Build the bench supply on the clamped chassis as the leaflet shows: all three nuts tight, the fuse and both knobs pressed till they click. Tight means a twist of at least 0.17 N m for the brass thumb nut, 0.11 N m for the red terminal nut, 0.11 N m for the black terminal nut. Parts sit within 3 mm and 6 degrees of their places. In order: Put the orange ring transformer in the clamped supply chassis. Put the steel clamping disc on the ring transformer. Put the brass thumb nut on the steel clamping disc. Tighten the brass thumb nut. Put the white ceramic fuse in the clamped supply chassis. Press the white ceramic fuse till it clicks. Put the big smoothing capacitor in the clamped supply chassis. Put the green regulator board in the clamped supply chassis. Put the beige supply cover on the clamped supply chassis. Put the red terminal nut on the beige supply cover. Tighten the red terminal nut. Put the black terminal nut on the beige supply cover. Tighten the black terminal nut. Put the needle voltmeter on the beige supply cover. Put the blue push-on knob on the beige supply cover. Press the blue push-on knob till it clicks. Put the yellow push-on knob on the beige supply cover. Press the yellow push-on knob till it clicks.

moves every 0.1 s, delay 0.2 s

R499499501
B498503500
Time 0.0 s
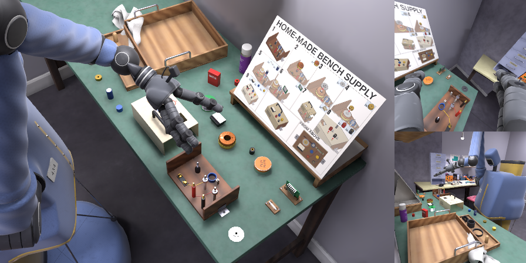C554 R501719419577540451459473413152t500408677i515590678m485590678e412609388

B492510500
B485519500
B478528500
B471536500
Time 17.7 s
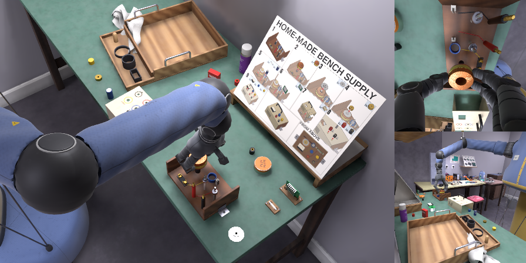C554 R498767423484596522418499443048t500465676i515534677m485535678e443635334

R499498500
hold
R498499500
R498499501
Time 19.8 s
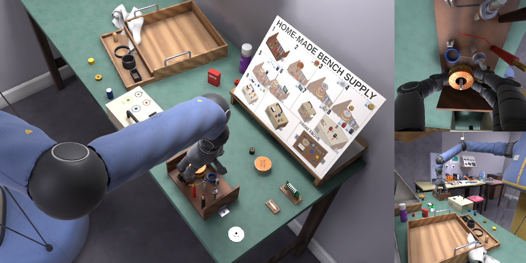C554 R498780423484596521418499443048t500465676i515534677m485535678e445643335

Rt500497500i500504500m500504500
R499499501
Rt500498500i500503500
hold
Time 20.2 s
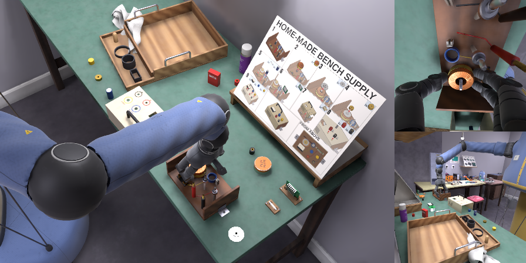C554 R498781423484596521418499443055t500461676i515538677m485539678e445644335

R499491500
R499478500m500501500
R499469501t500499500
R498469501
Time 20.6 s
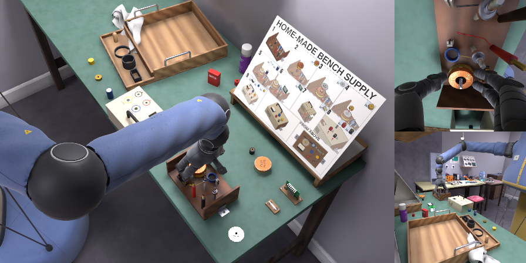C554 R498777423484596522418499443058t500459676i515540677m485540678e444642334

R498478501
R499489500t500499501i500501501
hold
hold
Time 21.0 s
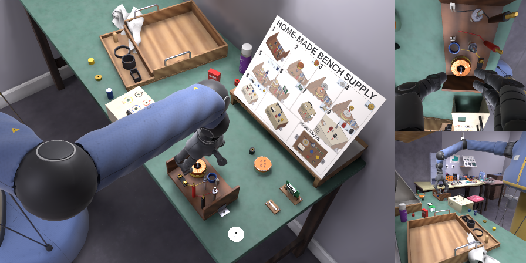C554 R498768423485596522418500443060t500458676i515540678m485541678e443638332

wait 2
Rt500499500m500501500
R499498501t500492502i500507502m500508502
Rt500476504i500521503m500523504
Rt500461502i500539501m500533502
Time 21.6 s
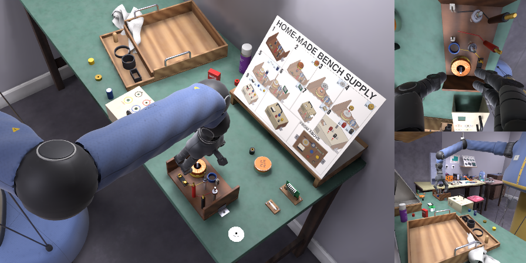C554 R498768423484596522418499443064t500456677i515542679m485543678e443638333

Rt500460498i500539498m500540498
Rt500475496i500525497
Rt500489497i500514497m500516497
Rt500496498
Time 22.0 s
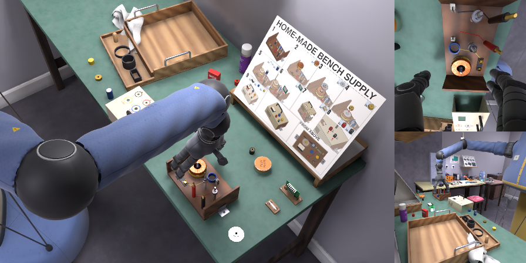C554 R498768423484596522418499443150t500412678i515584680m485585680e443638333

hold
R499497500t500503500i500496500m500497500
R499489500t500512500i500488500m500489500
R499479501t500512500i500489500m500489500e498489499
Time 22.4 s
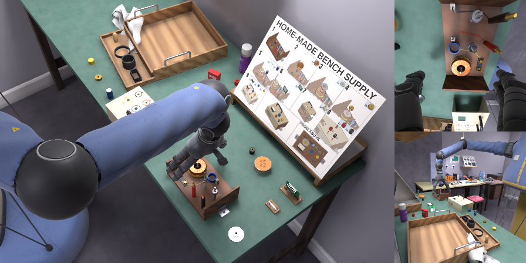C554 R498768423484596522418499443152t500410677i515589678m485589678e443638333

R499473501499500498500t500510499i500490499m500490499
R499472499498501495500t500507499i500490499m500490499
R500474494497503492500t500506500i500489500m500489500
R504476489496504489500t500506500i500488500m500489500
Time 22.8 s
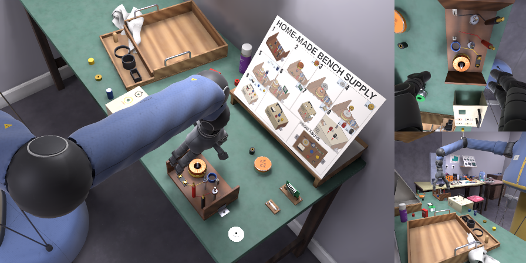C554 R498760423486597521418501443131t500423677i515576678m485576678e441633332

R507481485495504488500t500506500i500488500m500488500
R508485483495504487500t500507500i500488500m500489500
R509490480495505486500t500508500i500488500m500488500
R509493479496506485500t500508500i500488500m500488500e485497482
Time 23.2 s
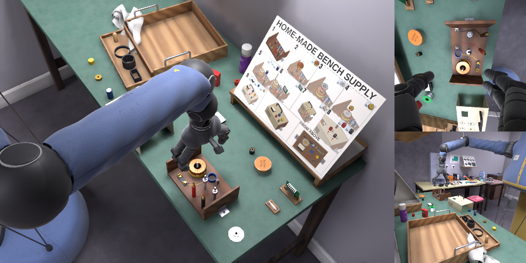C554 R501751416505599515416512448106t500432677i515559678m485560678e435628323

R509495478496506486500t500509500i500488496m500488498e487501484
R510496479496506488500t500509500i500488490m500488492e488512482
R510498478497506490500t500509500i500487483m500488486e489520482
R511500478497505491500t500509500i500496493m500490485
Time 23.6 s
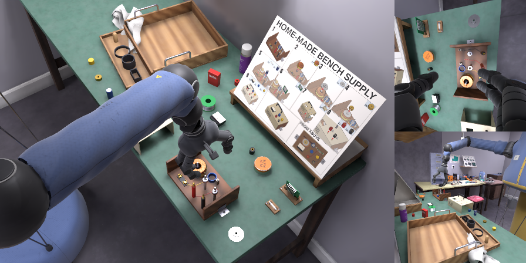C554 R506749408523597508415525453083t500441677i515545676m485547677e430627318

R511500478498505494500t500511494i500496493m500496493
R511500479498506496500t500512489i500498496m500498495
R511499478499506499500t500512485
R512500478500505502500t500510492i500498499m500498498
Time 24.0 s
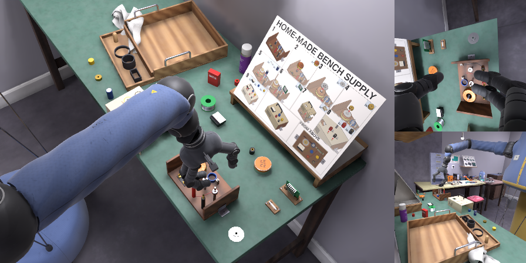C554 R512750397534594502414532460056t500456671i515535662m485535662e425633311

R513500478500505505500t500510500i500494497m500493497
R512501478500505507500t500498501i500501500m500501500
R512503479500505508500t500499495i500502500m500501500e507498508
R512504478500504509500t500497495m500504501
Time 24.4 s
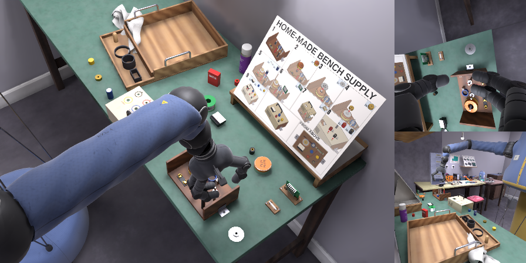C554 R516750388529596501410528466042t500467665i515531659m485531659e424634310

R513505479500504510500
R512508479500504510500t500499498
R511512482500504510500t500500499
R509515484500504509500
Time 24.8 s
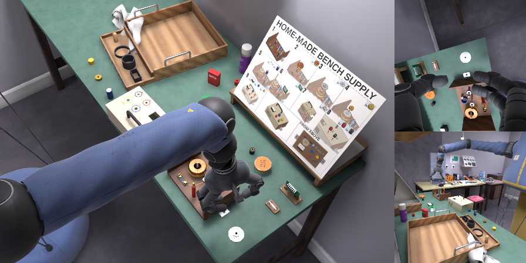C554 R522754377514599500405513472048t500464659i515534660m485534660e429634315

R507519488500503508500
R504522493499502507500
R502523497499502504500
R500524500
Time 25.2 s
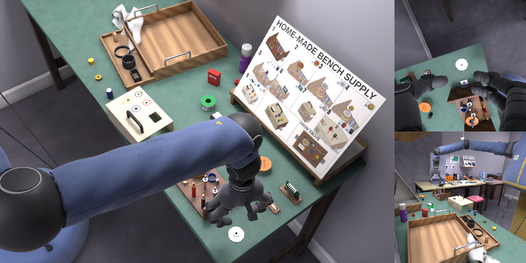C554 R525763372501600500403501477048t500464659i515534660m485535660e435637322

R498525500e506513506
R498525501e507512508
R498524501
R499524501
